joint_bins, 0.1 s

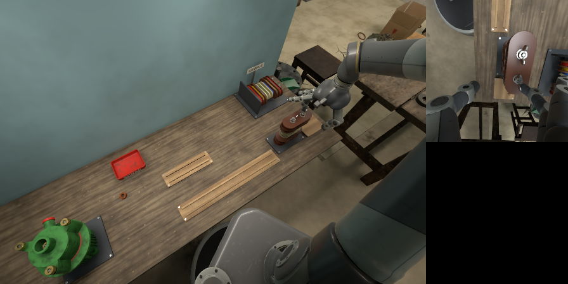R joints 16 35 30 97 -37 63 -58, 626 62 202, 0 0 -100, 48 88 0, 85, tips 0 -49 176, 30 122 160, 0 59 178, -30 123 158. Torso joints 794. Base. Head 29 60. Camera -2 191 846, 44 24 -87, 49 -87 0

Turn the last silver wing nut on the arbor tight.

128 128 128 128 128 128 128 120 128 128 128 128 128 128 128 126 128 128 128 128 128 128 128 128 128 128
